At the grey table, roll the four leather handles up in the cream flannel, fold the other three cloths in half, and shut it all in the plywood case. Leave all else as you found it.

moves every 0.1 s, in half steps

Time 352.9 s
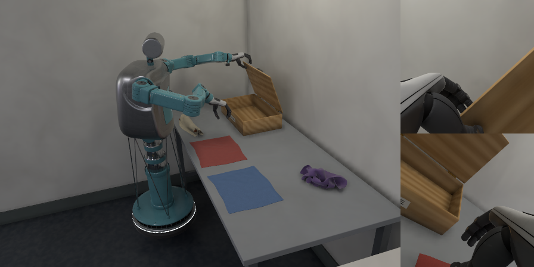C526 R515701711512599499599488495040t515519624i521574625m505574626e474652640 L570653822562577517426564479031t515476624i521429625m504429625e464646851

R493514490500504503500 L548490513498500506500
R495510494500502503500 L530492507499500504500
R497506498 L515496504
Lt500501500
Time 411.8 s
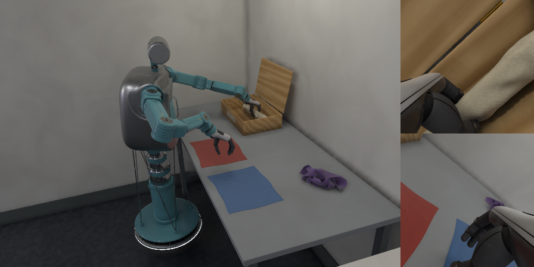C526 R510711620500600500600500500036t515521624i521572626m504572626e446644560 L575733780504600501407504464006t515466623i521446625m504445625e482669790

L503500502499500502500t500525501i501476501m500476501
Lt500529501i500472501m500473501
L502500501t500522500i500476499m500481500
L503500500t500510500i499487499m500489499
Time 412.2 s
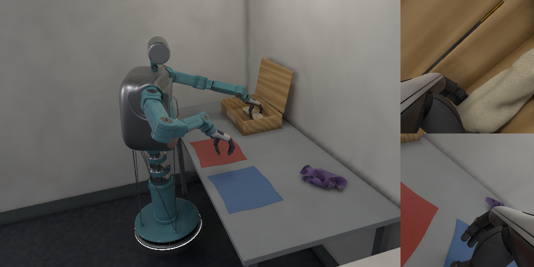C526 R510711620500600500600500500036t515521624i521572626m504572626e446644560 L576733780503600501407503464061t515492625i521417626m504417626e483669790

L504500501t500502500
hold
L502500501
L503500500
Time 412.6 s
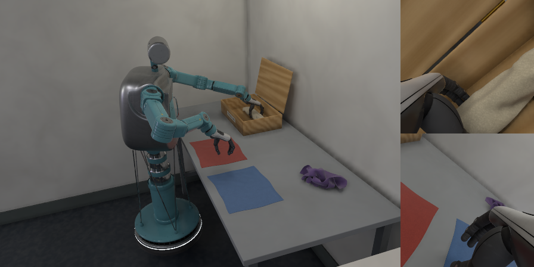C526 R510711620500600500600500500036t515521624i521572626m504572626e446644560 L577733780503600501407503464068t515495625i521411625m504412625e483668789

L504500501
hold
L503500502499500502500
hold
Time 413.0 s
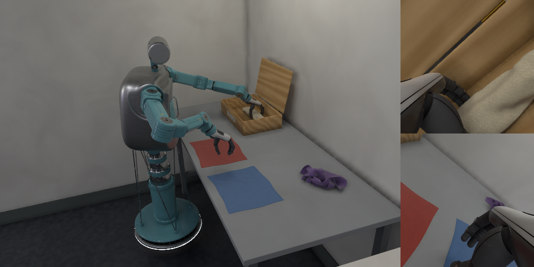C526 R510711620500600500600500500036t515521624i521572626m504572626e446644560 L577733781502600501407502464068t515495625i521411625m504412625e484668788

L503498500
L502500501
L503500502
hold
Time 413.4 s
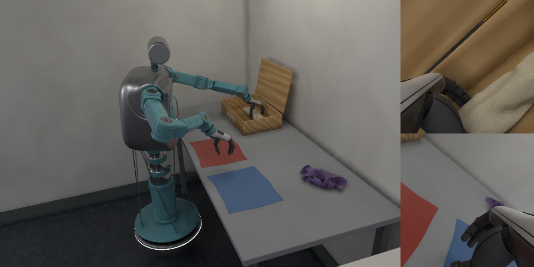C526 R510711620500600500600500500036t515521624i521572626m504572626e446644560 L578733781502600500407502464068t515495625i521411625m504412625e484668787

L503498500
hold
hold
hold
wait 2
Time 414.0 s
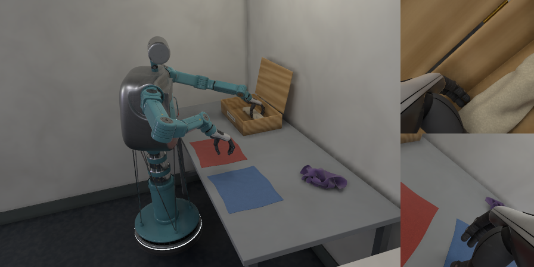C526 R510711620500600500600500500036t515521624i521572626m504572626e446644560 L578733781502600500407502464068t515495625i521411625m504412625e485668787

hold
hold
hold
hold
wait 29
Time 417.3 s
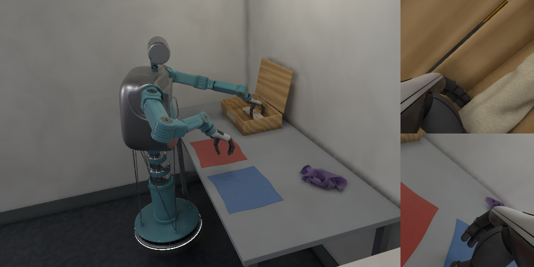C526 R510711620500600500600500500036t515521624i521572626m504572626e446644560 L578733781502600500407502464068t515495625i521411625m504412625e485668787

hold
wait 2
L494492498t500503500i500498500m500497500
L490482497i500497500
L491470498
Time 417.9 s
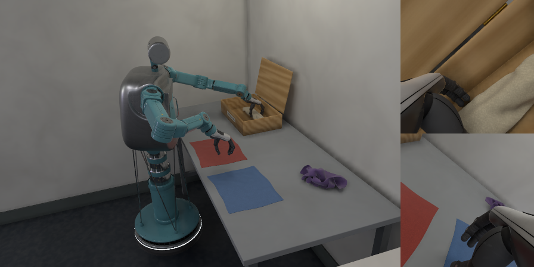C526 R510711620500600500600500500036t515521624i521572626m504572626e446644560 L577731780502600500407502464072t515496625i521410625m504410625e484668789

L494462501
L496456499
L494456498
L489458494501502498500
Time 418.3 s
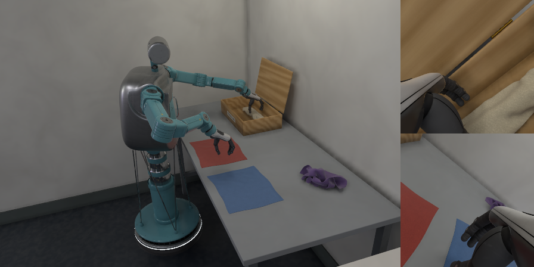C526 R510711620500600500600500500036t515521624i521572626m504572626e446644560 L576722780502600500407502464073t515497625i521409625m504409625e482665793

L485460494
L482460494501504498500
L480462493501504498500e487480528
L478464493501504498500
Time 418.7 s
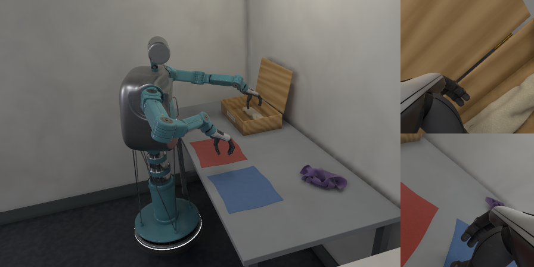C526 R510711620500600500600500500036t515521624i521572626m504572626e446644560 L572714779504600502406504466073t515497625i521409625m504409625e479662799

L478462493501504498500
L478462493500504497500
L479464492500504497500
L484474495
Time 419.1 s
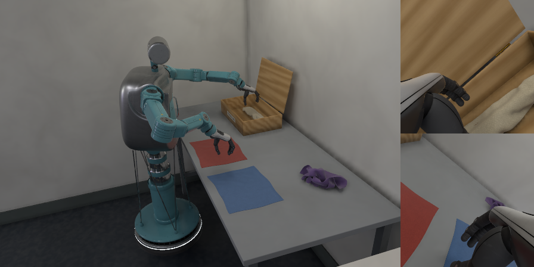C526 R510711620500600500600500500036t515521624i521572626m504572626e446644560 L567706777506600502405507469073t515497625i521409625m504409625e476659804

L491482496500502500500
L497490498
L498496499
hold
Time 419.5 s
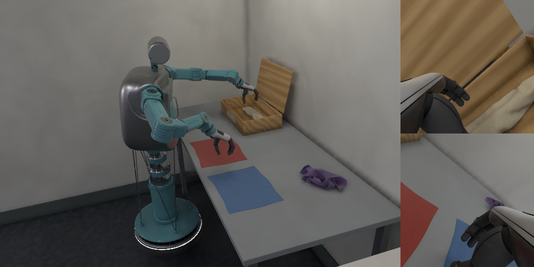C526 R510711620500600500600500500036t515521624i521572626m504572626e446644560 L566703777507600502405507470073t515497625i521409625m504409625e475658805

hold
hold
R502502514 L484496485500504500500t500496500i500506500m500506500
R503504530 L465492466500506500500t500490500i500511500m500511500
R503506542500502500500 L447488450500510503500t500489500i500512500m500512500
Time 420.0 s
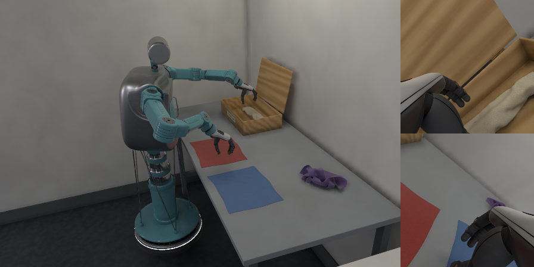C526 R510711623499600500600501500036t515521624i521572626m504572626e449645561 L563702773507600502404507472065t515494625i521414625m504414625e474658806

R503508550 L438486439500512503500t500490500i500512500m500512500
R504508555 L432484434500512503500t500490500i500506500m500505500
R504508555500502500500 L432486434499512504500t500492500i500505500m500505500
R504508555 L433490432499514504500t500497500i500504500m500503500e498496503
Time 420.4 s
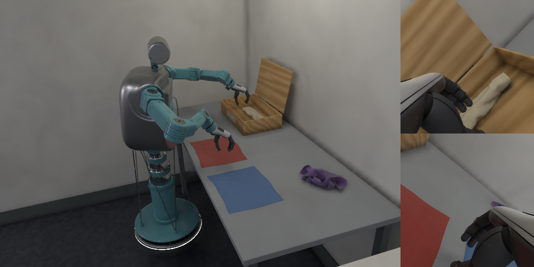C526 R511713634500600500600500499036t515521624i521572626m504572626e460649567 L549699760505600501402505480042t515481625i521424625m504424625e472658808

R505508554500502500500 L433496430499514504500t500501500i500501500m500501500
R504508551e550514537 L433502430499512504500t500496499i500504500m500502500
R503508550500502500500 L436512429499512504500t500498500i500501500
R504506548 L438520429499512504500t500495499i500504500
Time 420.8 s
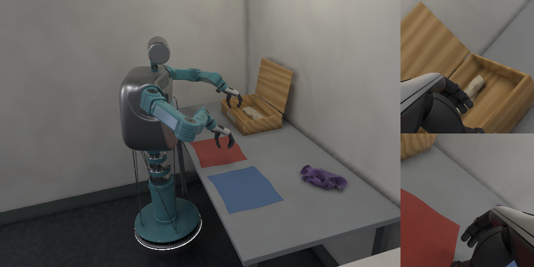C526 R512715645499600500600501497036t515521624i521572626m504572626e471653575 L535700745503600501401503490036t516479624i521428625m504427625e473660806

R505506546 L441526428499510504500t499500500i500499500
R505506546500502503500 L444530428499510504500t500501500
R504508545 L446536429499512504500
R504508545 L450548437499512504500t500501500e512532464
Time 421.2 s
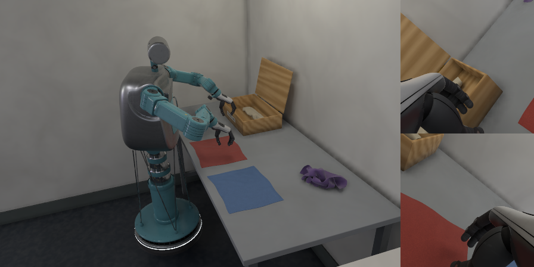C526 R513716655498600500600502496036t515521624i521572626m504572626e479657584 L522706730501600500400501498036t515478624i521428625m504428625e476667799

R502506544 L458558446499510504500e507532468
R502504534 L472552461500508503500
R502502521 L482538474
R502502511 L492518487
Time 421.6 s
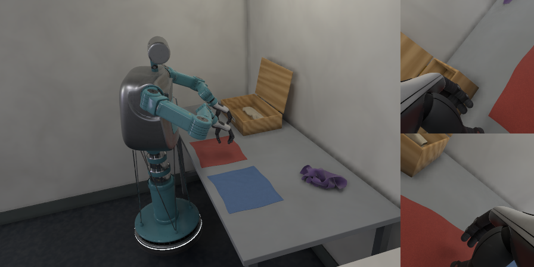C526 R513717662498600500600502496036t515521624i521572626m504572626e483659590 L516716721499600500400499503036t515479624i521427625m504428625e477673794

hold
R500500500 L500500500
L500500500500502500500
hold
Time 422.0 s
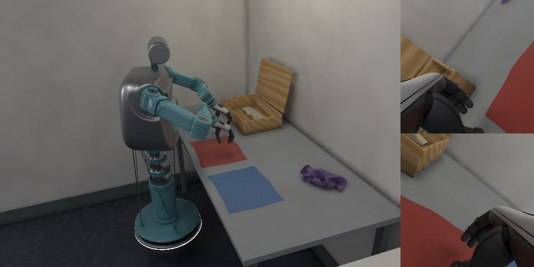C526 R513717663498600500600502496036t515521624i521572626m504572626e483659591 L515717720498600500400498504036t515479624i521427625m504428625e477673793

hold
B499497503
B496487512
B492473525
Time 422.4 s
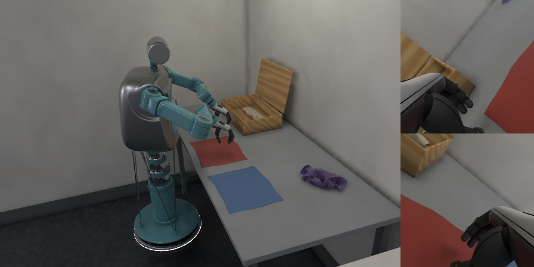C526 R513717662498600500600502499036t515521624i521572626m504572626e484659590 L514717720498600500400498502036t515479624i521427625m504428625e475673792

L498498496 B488460536
L498498496500500500500 B486451544
B485446548
B486445549
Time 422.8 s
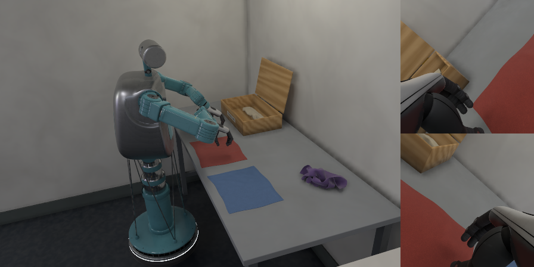C526 R510717654498600500599502513036t515521624i521572626m504572626e491659579 L503717711498600500401498488036t515479624i521427625m504428625e456673779

B487449546
B488457539
B491469529
B495482517
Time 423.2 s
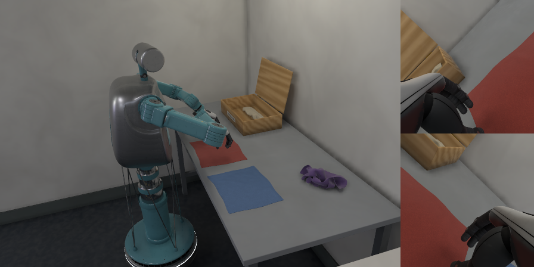C526 R509717647498600500597502523036t515521624i521572626m504572626e499659571 L496717704499600500403499477036t515479624i521427625m504428625e440673765

hold
hold
hold
hold
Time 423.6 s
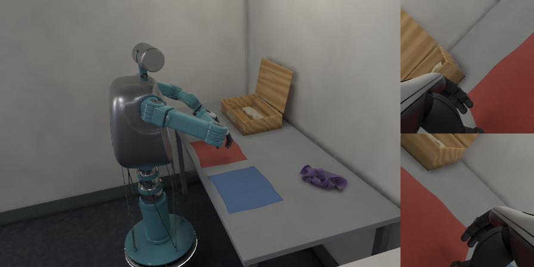C526 R509717648498600500597502524036t515521624i521572626m504572626e500659570 L496717704498600500403498477036t515479624i521427625m504428625e439673764

hold
hold
hold
R500514497 L501514498
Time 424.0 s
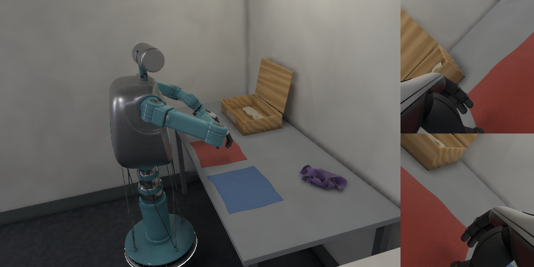C526 R509717648498600500597502524036t515521624i521572626m504572626e500659570 L496717704498600500403498477036t515479624i521427625m504428625e439673764

R499528494 L502528497
R499542494 L502542494
R498550493 L502552494
R498556493 L502556494
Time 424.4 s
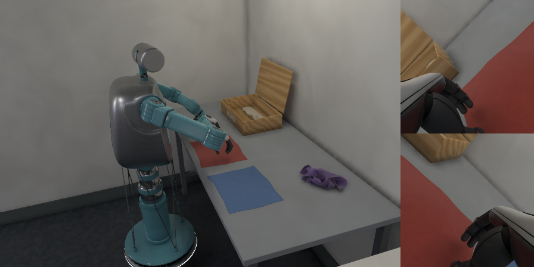C526 R509727647498600499597502524036t515521624i521572626m504572626e498663570 L496727703498600500403498477036t515479624i521427625m504428625e437677762

R499554494e492520501 L501554496
R500542497 L501542498
R500526500 L501528498
R500514500
